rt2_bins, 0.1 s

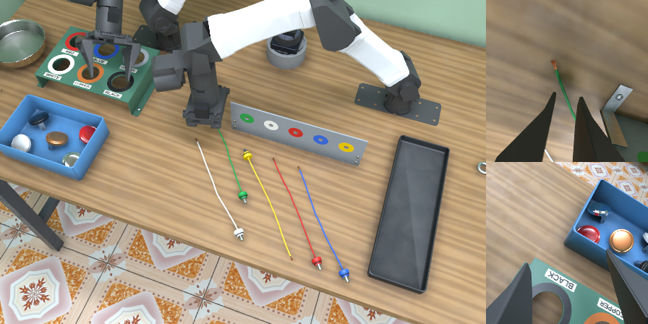R 289 -320 117, 77 18 -61, 51 -75 43, 75. L 248 -98 25, 8 7 -99, -20 98 5, 23. Camera 831 192 911, -47 -18 -87, -34 94 -1

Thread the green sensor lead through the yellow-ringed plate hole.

0 128 128 128 128 128 128 0 129 128 127 128 128 128 178
